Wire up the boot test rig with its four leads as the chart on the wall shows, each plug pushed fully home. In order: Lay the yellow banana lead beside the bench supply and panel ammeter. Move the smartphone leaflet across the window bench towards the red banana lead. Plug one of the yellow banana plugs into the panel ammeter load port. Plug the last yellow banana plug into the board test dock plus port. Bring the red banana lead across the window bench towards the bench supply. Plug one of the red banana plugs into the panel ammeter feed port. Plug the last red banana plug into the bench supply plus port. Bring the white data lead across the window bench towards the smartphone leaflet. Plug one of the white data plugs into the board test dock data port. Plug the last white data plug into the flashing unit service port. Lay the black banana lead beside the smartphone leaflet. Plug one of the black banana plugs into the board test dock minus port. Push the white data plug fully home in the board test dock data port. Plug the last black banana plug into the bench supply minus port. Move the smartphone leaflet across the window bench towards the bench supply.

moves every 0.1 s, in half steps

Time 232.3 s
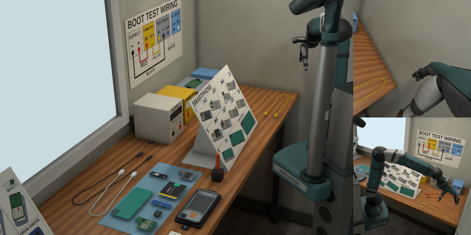C527 R644682744499600500511500599096t515488623i521606624m504606625e637610629

hold
R500498500
R500492500e500492500
R500484500e500484500
R500476500e500476500
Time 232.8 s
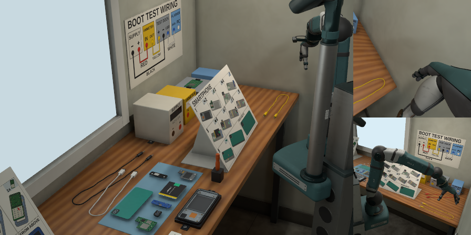C527 R644680744499600500511500599096t515488623i521606624m504606625e637609629

R500472500e500470500
R500464500e500462500
R500456500e500458500
R500448500e500456500
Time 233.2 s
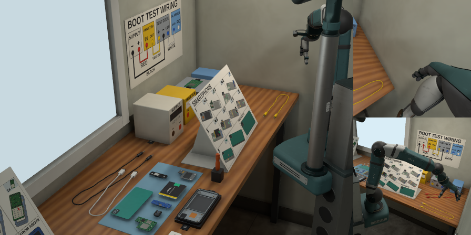C527 R644672744499600500511500599096t515488623i521606624m504606625e637602628

R500446500e500456497
R500452500e500456500
R500456500e500456500
R500456500e500456500
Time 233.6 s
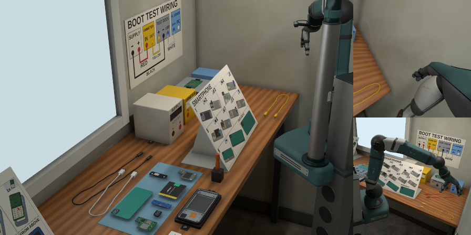C527 R644662744499600500511500599096t515488623i521606624m504606625e636593628

R500456500e500456500
R500456500e500456500
R500456500e500456500
R500456500e500456500
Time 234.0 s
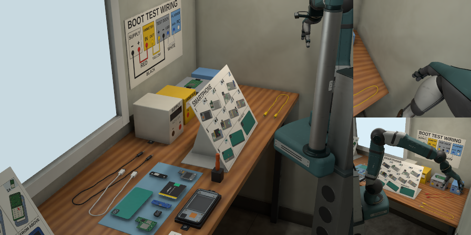C527 R644653744499600500511500599096t515488623i521606624m504606625e636584628

R500458500e500456500
R500456500e500456500
R500458500e500456500
R500454500e500456500
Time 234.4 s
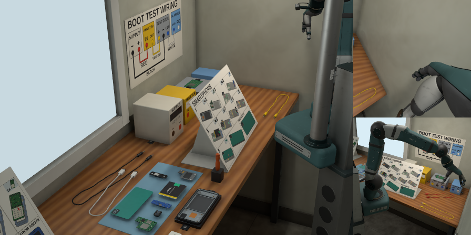C527 R644645744499600500511500599096t515488623i521606624m504606625e636575628

R500456500e500456500
R500458500e500456500
R500460500e500456500
R500456500e500456500
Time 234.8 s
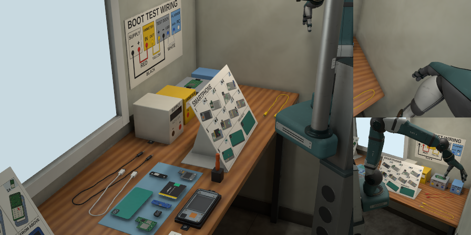C527 R644635744499600500511500599096t515488623i521606624m504606625e636566628

R500456500e500456500
R500454500e500456500
R500456500e500456500
R500454500e500456500
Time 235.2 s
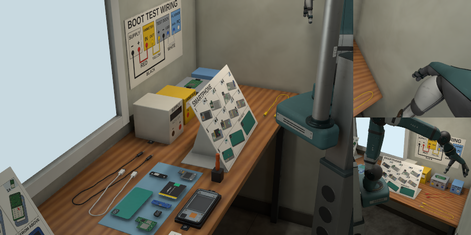C527 R644626744499600500511500599096t515488623i521606624m504606625e636557628

R500458500e500456500
R500458500e500456500
R500458500e500456500
R501456501e500456500
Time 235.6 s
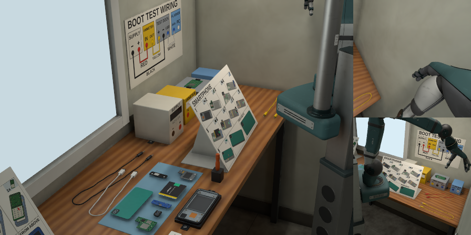C527 R644617744499600500511500599096t515488623i521606624m504606625e636547628

R500454500e500456500
R500456500e500456500
R500454500e500456500
R500458500e500456500
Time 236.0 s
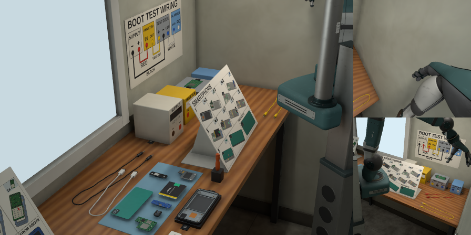C527 R644609744499600500511500599096t515488623i521606624m504606625e636538628

R500456500e500456500
R500458500e500456500
R500458500e500456500
R500464500e501456501
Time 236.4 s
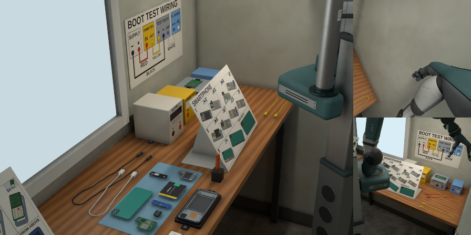C527 R644600744499600500511500599096t515488623i521606624m504606625e636529628

R500470500e500460503
R500478500e501472501
R500486500e500484500
hold
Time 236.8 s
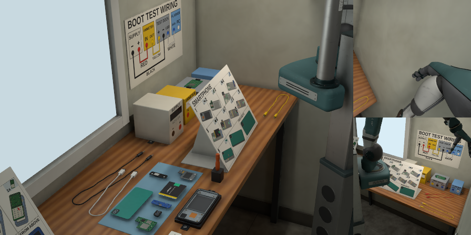C527 R644594744499600500511500599096t515488623i521606624m504606625e637523629

hold
hold
R482514493496492499500t500511501i500489501m500488500
R460534486493484496500
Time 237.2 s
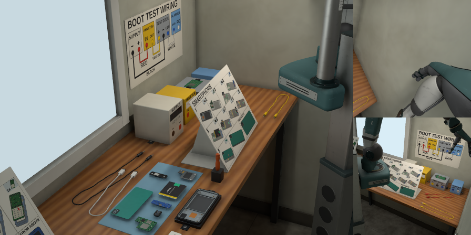C527 R644594744499600500511500599096t515488623i521605624m504606625e636523629

R439552476489476494500t500512501i500487500m500488500
R426562466487470493500t500512500i500489500m500488500
R418570458484466490500t500512500i500488500m500488500
R415572450484464490500t500512500i500488500m500488500
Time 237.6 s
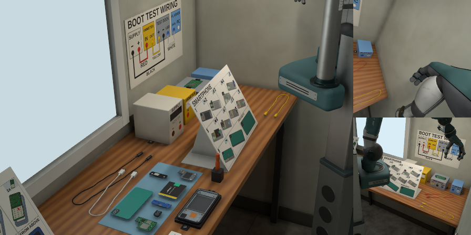C527 R630608737506599491490510599065t515507625i521586625m504587625e635523630

R415572444484462490500t500511500i500488500m500488500
R418572438484462490500t500510500i500488500m500488500
R422570431484462490500t500509500i500495500m500495500
R426570427483462489500t500504500i500495500m500495500
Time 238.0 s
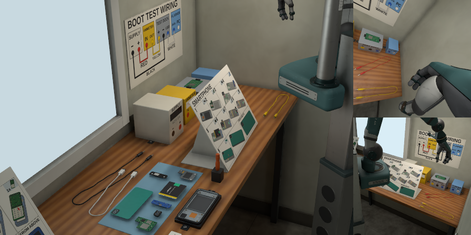C527 R615622724517597483465522591039t515519625i521572625m504573625e633523631

R430568420483460489500t500503500m500497500
R436566414483458489500t500500499i500499500m500499500
R443564410484458490500t500507499i500495499m500497499
R450560408486460489500t500502500i500499500m500499500
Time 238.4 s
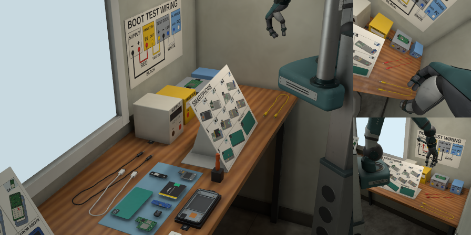C527 R605634710529594480445534576034t515521624i521570625m504571625e630524632

R460552415487464490500t500505499i500496499m500498499
R470542428489468492500t500499500i500502500m500500501
R481526456491482494500
R490510482496494499500t500498501
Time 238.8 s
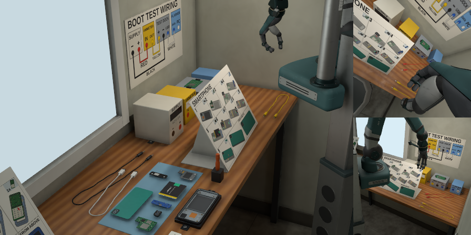C527 R598645693541589481431544557030t515525624i521569625m504570626e628524633

hold
Rm500500499
R497498500500500500500
hold
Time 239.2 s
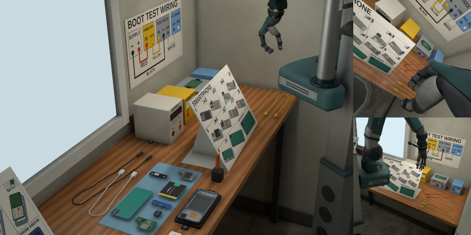C527 R598645693541589480431544557031t515524625i521569625m504570625e628524633

B500500502
B500500507
B500500515
B500500524
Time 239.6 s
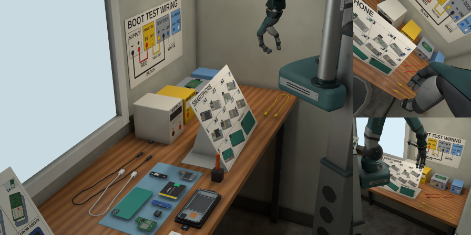C527 R595645692541589481429544555031t515524625i521569625m504570625e627524633

B500500532
R499500499 B500500540
B500500548
B500500555
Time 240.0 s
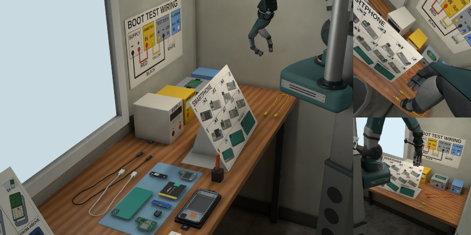C527 R585645685543589486423544546031t515524625i521569625m504570625e624524631

B500500561
B500500566
B500500571
B500500577
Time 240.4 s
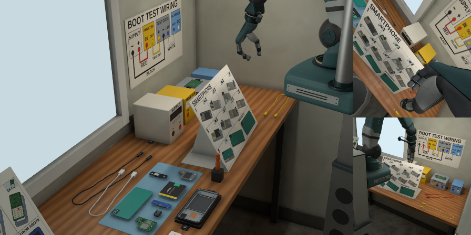C527 R571645673545589495416544530031t515524625i521569625m504570625e620524627

B500500581
B500500584
R499500498 B500500586
B500500587
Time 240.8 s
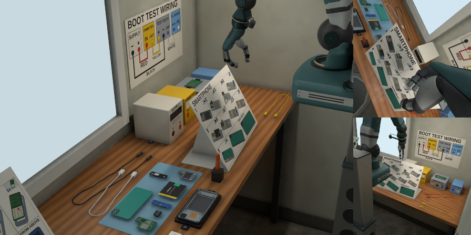C527 R556645653545589506411544509031t515524625i521569625m504570625e615524621

B500500589
B500500589
B500500588
B500500586
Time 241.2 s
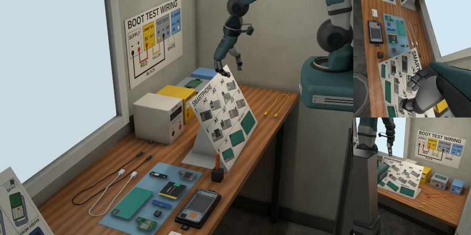C527 R548645633542589515411544489031t515524625i521569625m504570625e612524614

B500500584
B500500580
B500500576
B500500571
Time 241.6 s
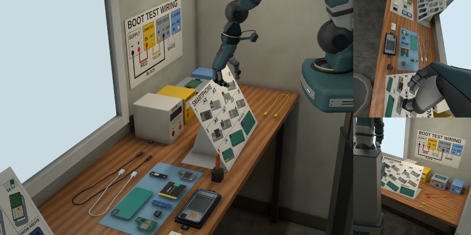C527 R544645608537589526417544467031t515524625i521569625m504570625e611524607

B500500566
B500500560
R499500502 B500500554
B500500547
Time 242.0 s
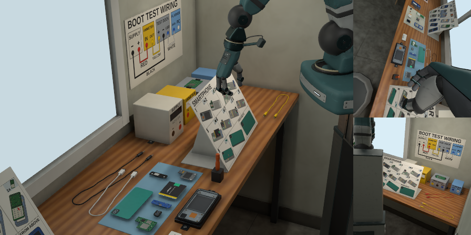C527 R544645592532589532423544454031t515524625i521569625m504570625e611524601

B500500539
B500500532
B500500524
B500500515
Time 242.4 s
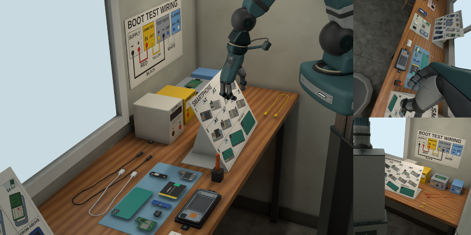C527 R546645584529589534427544447031t515524625i521569625m504570625e612524598

R501500503
B506500501
B518500499
B533500499
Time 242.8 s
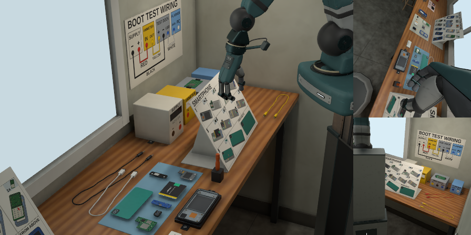C527 R543644583529589534427544447031t515524625i521569625m504570625e609524597

B545500499
B555500499
B561500499
B565500499
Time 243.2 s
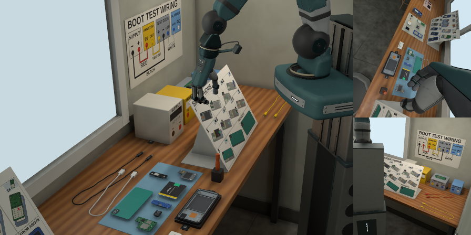C527 R523645578529589534428544447031t515524625i521569625m504570625e588524592

B565500499
B562500499
B554500499
B543500499
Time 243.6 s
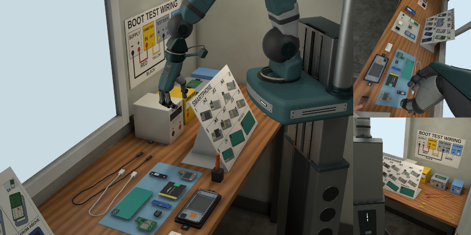C527 R495645572530589534428544447031t515524625i521569625m504570625e564524587

B531500499
B517500500
B505500498
B499500491
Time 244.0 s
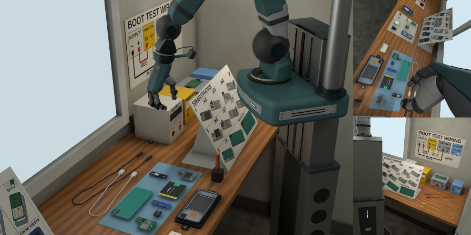C527 R490645571530589534427544448031t515524625i521570625m504570625e556524585

B499500481
B500500470
B500500461
R499500502 B500500451
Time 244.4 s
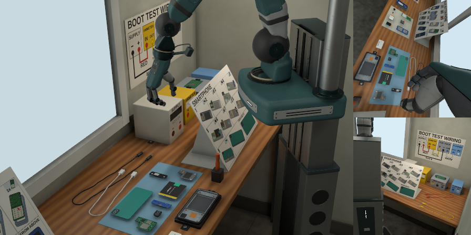C527 R488645580533589531423544454031t515524625i521570625m504570625e555524587

B500500444
B500500436
R497500501 B500500430
B500500424
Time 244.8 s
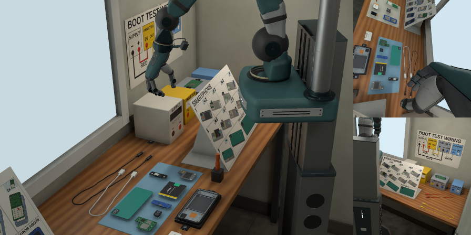C527 R488645599538589525416544469031t515524625i521570625m504570625e555524593

B500500420
B500500417
B500500414
B500500413
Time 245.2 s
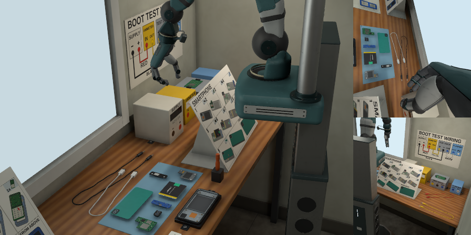C527 R492645622543589515411544490031t515524625i521569625m504570625e556524600

B500500414
B500500415
B500500418
B500500422
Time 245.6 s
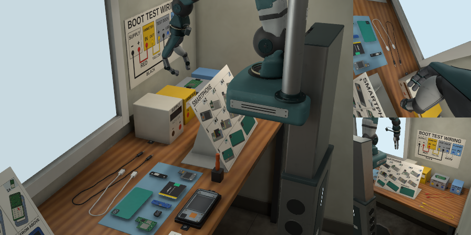C527 R502645643545589504411544512031t515524625i521569625m504570625e559524607

B500500427
B500500433
B500500439
B500500448
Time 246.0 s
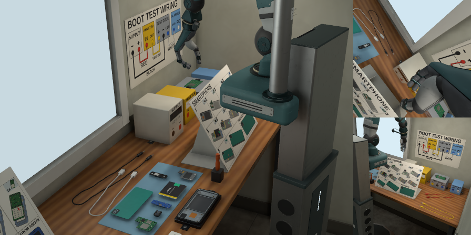C527 R513645658545589496415544528031t515524625i521569625m504570625e563524612

R500500500 B500500457
B500500466
B500500475
R499500498 B500500485
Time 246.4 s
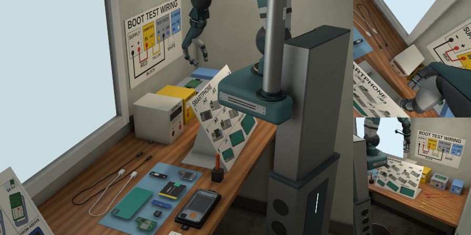C527 R520645665544589492418544536031t515524625i521569625m504570625e565524615

hold
hold
hold
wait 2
E488508
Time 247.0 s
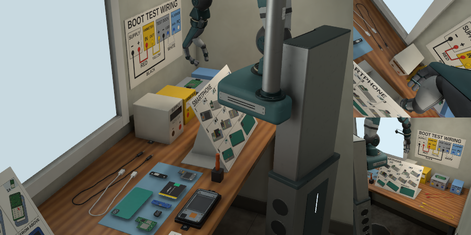C527 R520645665544589492418544536031t515524625i521569625m504570625e565524615

E462525
E428546
E402564
E393569
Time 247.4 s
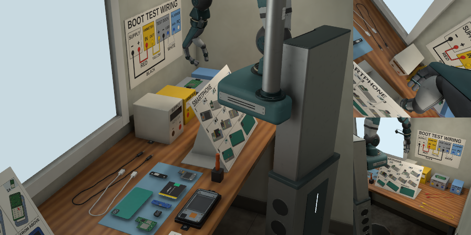C527 R520645665544589492418544536031t515524625i521569625m504570625e565524615

E405562
E436541
hold
hold
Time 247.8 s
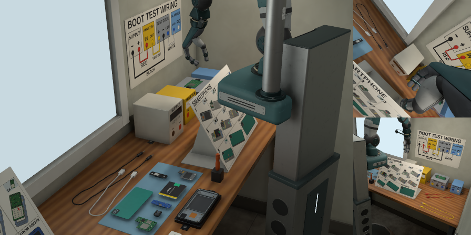C527 R520645665544589492418544536031t515524625i521569625m504570625e565524615

hold
hold
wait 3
Rt500497501i500505502m500497499
Rt500487502i498516503m500484488
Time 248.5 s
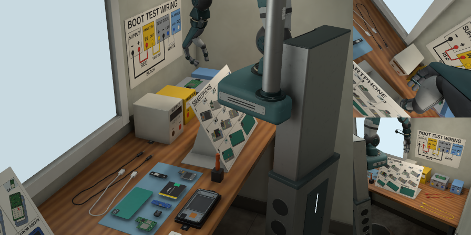C527 R520645665544589492418544536034t515522625i521573626m504568624e565524615

Rt500475501i496527501m501476471
Rt501472498i495527497m502478461
Rt500476496i496520495m502492466
Ri498509497m501498482
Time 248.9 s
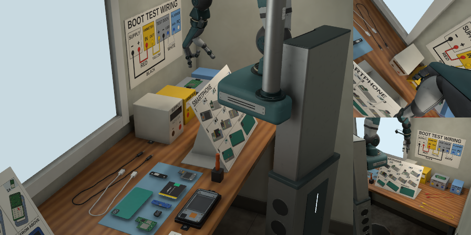C527 R520645665544589492418544536066t515492624i516600626m506544581e565524615

Rm500498492
Rm500499495
hold
R503500506502504501500t500513502i499492501
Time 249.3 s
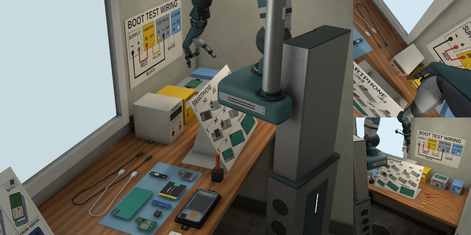C527 R520645665544589492418544536070t515488623i516603625m506543575e565524615

R513504532504516505500t500517500i499487501
R526510559506532510500t500516497i500489500
R540514582509546514500t500511491
R553514596512552515500t501512484i500493489
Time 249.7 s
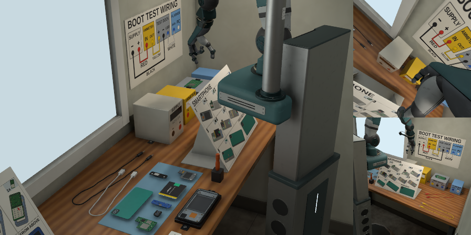C527 R525647677535593486427536558043t515508618i515589625m506544575e565525618

R568516602514556516500t501511486i501489482
R578516600516556517500t501512491i501490484
R588516599517556516500t501511496i501491491
R595516595517556516500t501512499i501490498
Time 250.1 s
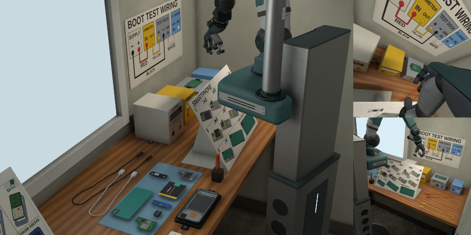C527 R539650696518597485452522585021t517523606i516575608m506544575e567526626

R603516588518554517500t501509500i502488500
R606518581519552515500i501490500
R613522573518550514500i500495500
R613530569516548513500t500497500i500499500
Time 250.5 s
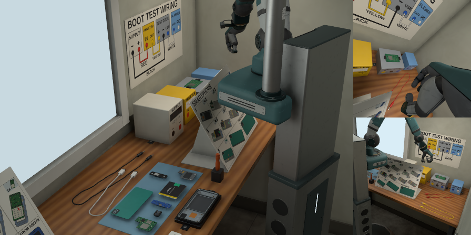C527 R559655712503600492485508598009t518530607i518564608m506543574e571529635

R610546562514546512500t500499498i501495498m500500498
R604562555511544513500t500501500i500498500m499500500
R599574552510542512500t500501499i500498499m500500501
R593578551510538512500t500507497i501493497m500500498
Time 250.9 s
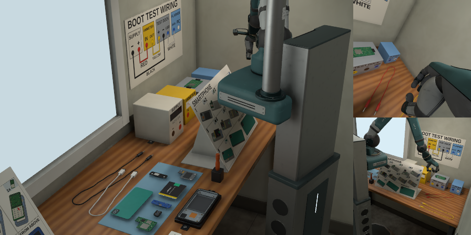C527 R577667724493600499515502599007t518530606i518562607m506543574e578537650

R591582550508536511500t500501500i500500501m500500501
R591582550508536511500t500503499i500497499m500500499
R592582549510536512500t500498502i499504502m500500502
R591582546510534512500
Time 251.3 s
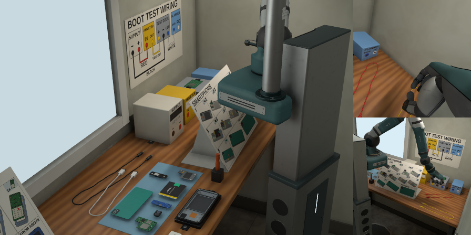C527 R594684734485599507539499592004t518533606i518560607m506543574e587551665

R591580546510534512500
R591580546510534512500
R592578549512532511500
R592580549512532511500
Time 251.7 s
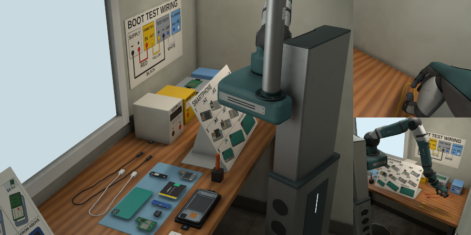C527 R612700745479596517559498581006t518531606i518562608m506543575e597568675

R591580546511530510500
R589578542511528510500
R580574538511526510500
R569568532510522507500
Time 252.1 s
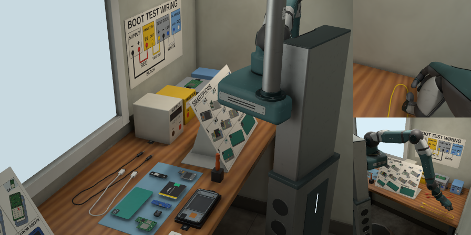C527 R628715754476593528573499568006t518531606i518562608m506543575e606587680

R557556525508516506500
R543542518507512504500
R525524509
hold
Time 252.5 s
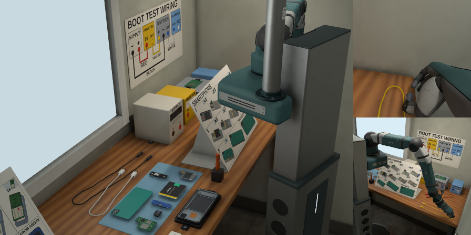C527 R635723757476591532578498563006t518531606i518562608m506543575e610599681

hold
hold
R497514523
R491528547499498502500
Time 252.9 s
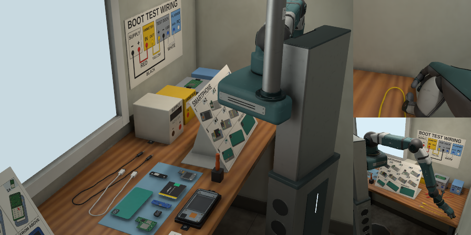C527 R635724759476591533578498563006t518531606i518562608m506543575e610601681

R489538555500496500500
R492538545500496500500
R496538525
R498532508t500505500i501495500
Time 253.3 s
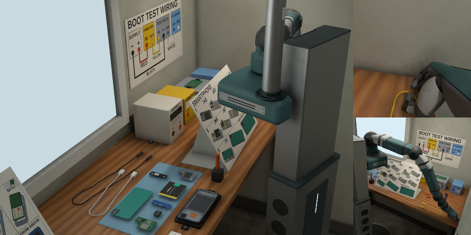C527 R633732768474591531576499565006t518531606i518562608m506543575e608614682

R500518500
R500508500i501495500
Ri500495500
Ri500495500
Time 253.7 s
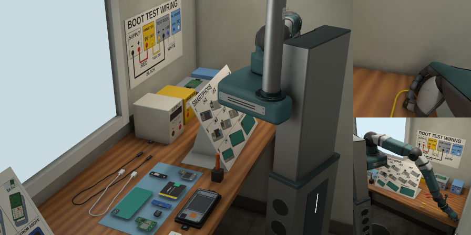C527 R633733768474591532576499565000t518536606i519555608m506543575e607616682

Rt499501501i500495500
Rt499500499i500498499m500500499
R499506497500500500500t500508496i501492495m500500497
Rt501514492i503487491
